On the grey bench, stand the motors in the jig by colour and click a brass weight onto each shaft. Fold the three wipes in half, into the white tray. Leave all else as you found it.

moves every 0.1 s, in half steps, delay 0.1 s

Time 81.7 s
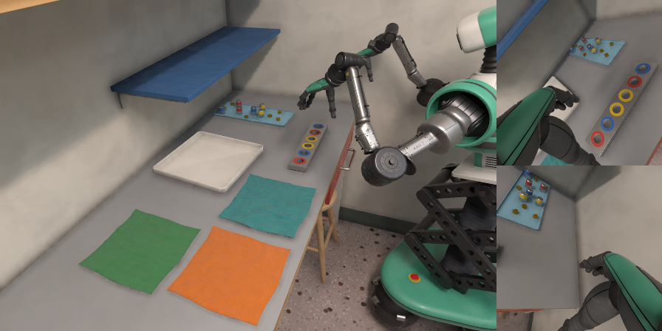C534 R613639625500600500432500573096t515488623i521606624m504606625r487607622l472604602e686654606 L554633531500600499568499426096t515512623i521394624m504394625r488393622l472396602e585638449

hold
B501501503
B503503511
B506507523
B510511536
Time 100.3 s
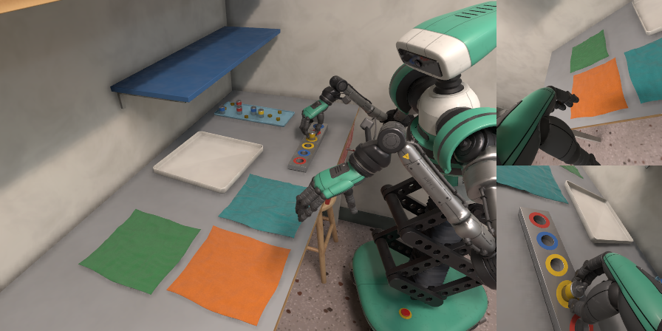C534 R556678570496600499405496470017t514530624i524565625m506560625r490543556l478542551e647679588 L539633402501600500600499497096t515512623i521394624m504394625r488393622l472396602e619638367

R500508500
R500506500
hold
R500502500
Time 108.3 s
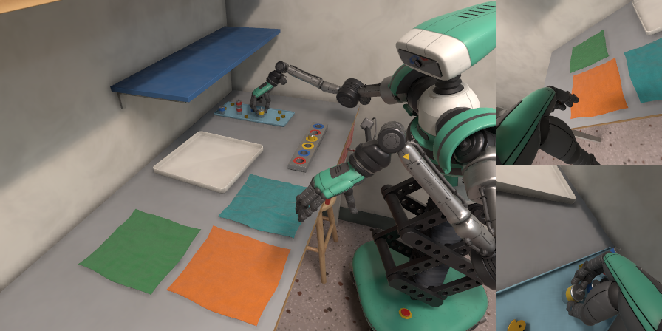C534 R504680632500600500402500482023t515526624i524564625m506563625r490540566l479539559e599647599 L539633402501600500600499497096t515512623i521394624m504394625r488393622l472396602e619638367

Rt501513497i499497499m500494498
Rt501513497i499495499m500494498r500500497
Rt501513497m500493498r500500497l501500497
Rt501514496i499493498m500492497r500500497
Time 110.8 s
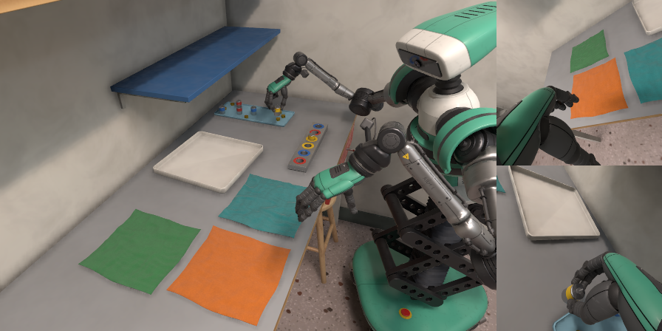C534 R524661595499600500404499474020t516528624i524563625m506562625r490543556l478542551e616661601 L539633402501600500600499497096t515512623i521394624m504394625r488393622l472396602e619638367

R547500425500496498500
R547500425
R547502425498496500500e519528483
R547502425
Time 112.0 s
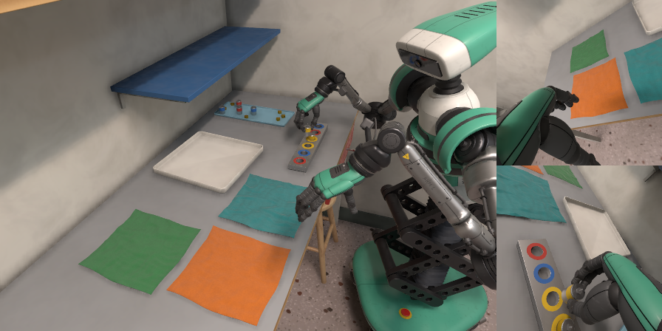C534 R549665557498600500405498470020t516528624i524563625m506562625r490543556l478542551e629673594 L539633402501600500600499497096t515512623i521394624m504394625r488393622l472396602e619638367

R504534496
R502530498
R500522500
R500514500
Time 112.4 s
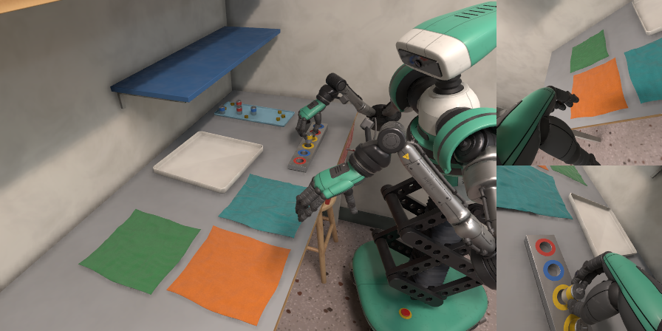C534 R550671556498600500405498470020t515528624i524563625m506562625r490543556l478542551e634675593 L539633402501600500600499497096t515512623i521394624m504394625r488393622l472396602e619638367

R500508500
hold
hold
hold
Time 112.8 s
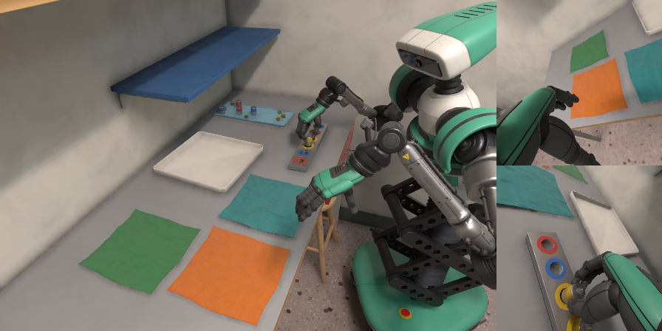C534 R550673556498600500405498470020t515528624i524563625m506562625r490543556l478542551e634675593 L539633402501600500600499497096t515512623i521394624m504394625r488393622l472396602e619638367

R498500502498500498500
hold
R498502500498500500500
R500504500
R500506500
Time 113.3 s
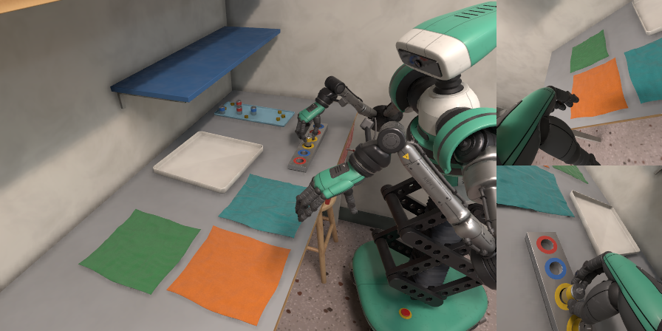C534 R550674556498600499405498470020t515528624i524563625m506563625r490543556l478542551e635676592 L539633402501600500600499497096t515512623i521394624m504394625r488393622l472396602e619638367

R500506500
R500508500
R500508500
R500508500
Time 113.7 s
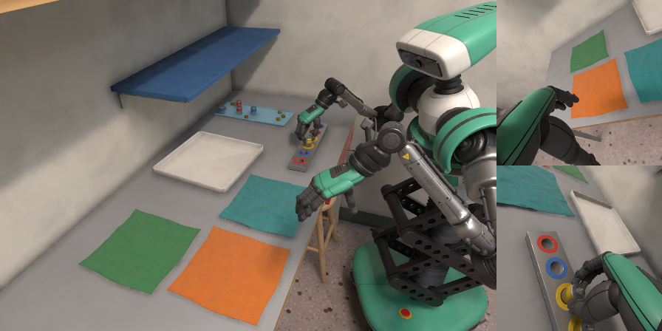C534 R550675556498600499405498470020t515528624i524563625m506563625r490543556l478542551e636676592 L539633402501600500600499497096t515512623i521394624m504394625r488393622l472396602e619638367

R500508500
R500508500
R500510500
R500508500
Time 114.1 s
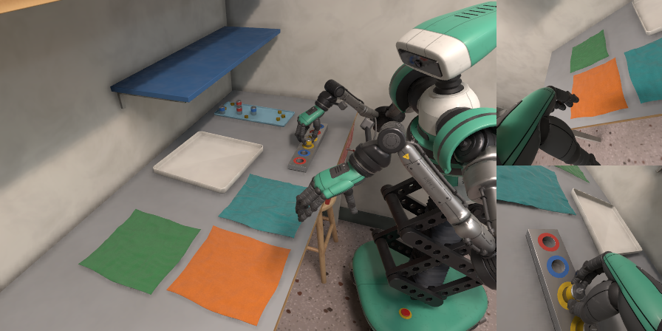C534 R550677556498600499405498470020t515528624i524563625m506562625r490543556l478542551e637676592 L539633402501600500600499497096t515512623i521394624m504394625r488393622l472396602e619638367

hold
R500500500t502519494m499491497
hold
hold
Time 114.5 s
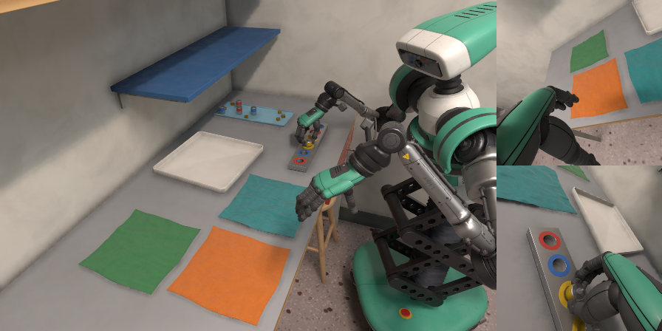C534 R550678556498600499405498470019t515528624i524563625m506562625r490543556l478542551e637676592 L539633402501600500600499497096t515512623i521394624m504394625r488393622l472396602e619638367

R500500500t501510497i499495498m500495498
Rt499500500i500499500m501500500
Rt500499500i500501500m501501500
Rt500499500i500502500m500502500
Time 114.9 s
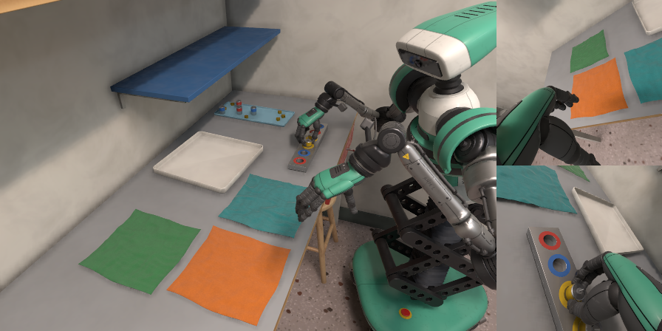C534 R550678556498600499405498470022t515527624i524564625m506563626r490543556l478542551e638677592 L539633402501600500600499497096t515512623i521394624m504394625r488393622l472396602e619638367

Rt500499500i500502500m500502500
Rt500498500i500503500m500503500
Rt500492500i500508500m500510500r500498503l501498502
Rt500491500i500510500m500511500r500499503l500499503
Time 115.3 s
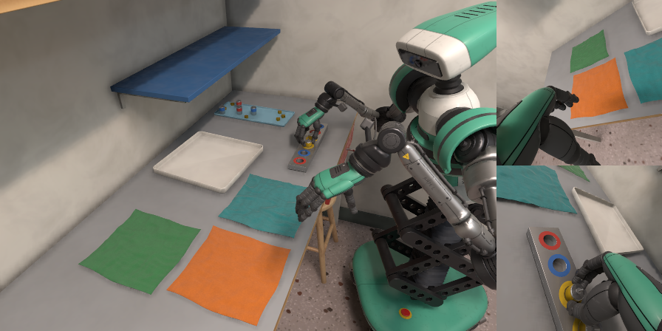C534 R550678556498600499405498470027t515525624i524567625m506566626r490543556l478542551e638677592 L539633402501600500600499497096t515512623i521394624m504394625r488393622l472396602e619638367

Rt500493500r500498506l501498506
Rr500499504l500499504
hold
Rr500500502l500500502
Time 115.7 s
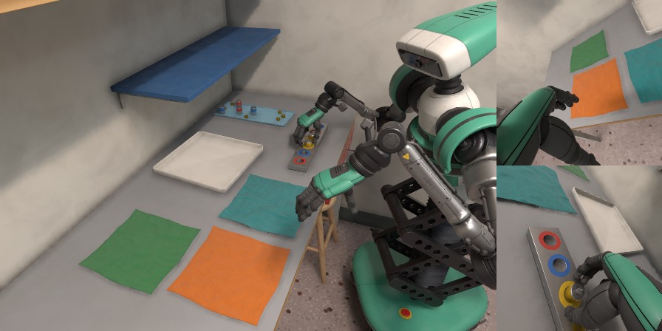C534 R550678556498600499405498470044t515517624i524576625m506576626r490541562l478540557e638677592 L539633402501600500600499497096t515512623i521394624m504394625r488393622l472396602e619638367

Rr500500502
Rr500500502
Rr500500502l501500501
hold
Rl500500501
R500498500r500499501l500499501
R500492500
R500482500
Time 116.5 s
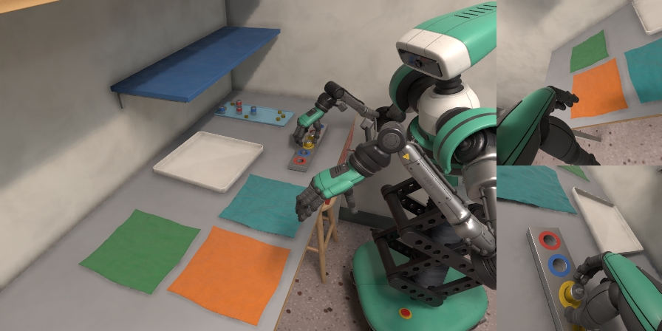C534 R550678556498600499405498470045t515516624i524576625m506576626r490541565l478539559e637676592 L539633402501600500600499497096t515512623i521394624m504394625r488393622l472396602e619638367

R500470502
R498462506
R493458514500504500500e466492504
R486458525500508498500
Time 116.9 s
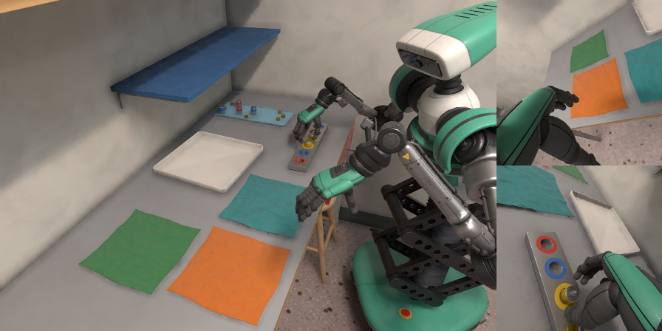C534 R549672556498600499405498470045t515516624i524576625m506576626r490540566l478539560e632675593 L539633402501600500600499497096t515512623i521394624m504394625r488393622l472396602e619638367

R475466542500512498500
R466474556500516500500
R460484569500520500500
R455490577502522500500
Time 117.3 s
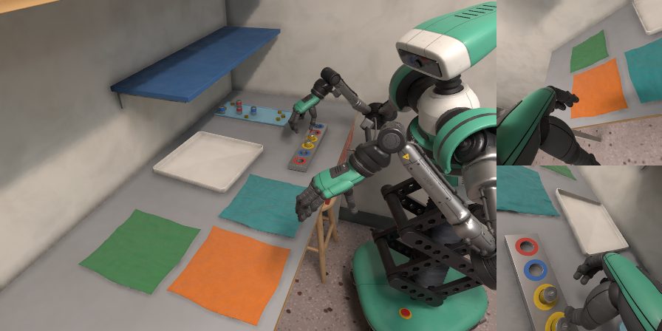C534 R544666565499600499402499479045t515516624i524576625m506576626r490540566l478539560e626672595 L539633402501600500600499497096t515512623i521394624m504394625r488393622l472396602e619638367

R451496583502524500500
R449498583502526500500
R451498585500526500500
R451496585500524500500
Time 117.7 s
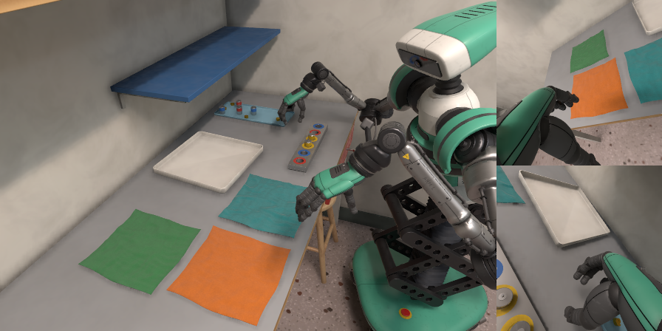C534 R534665581500600499400500496045t515516624i524576625m506576626r490540566l478539560e622668598 L539633402501600500600499497096t515512623i521394624m504394625r488393622l472396602e619638367

R451498585502524500500
R449500585502526500500
R449502583502526502500
R449504583502524502500
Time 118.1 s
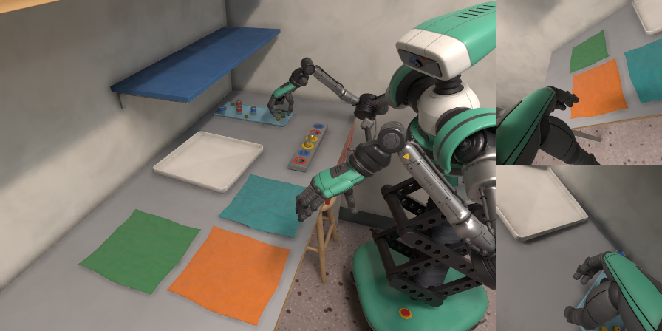C534 R523665598501600499401501513045t515516624i524576625m506576626r490540566l478539560e616663599 L539633402501600500600499497096t515512623i521394624m504394625r488393622l472396602e619638367

R449506585502524502500
R449508585502524502500
R449508585502526502500
R451508583502526502500
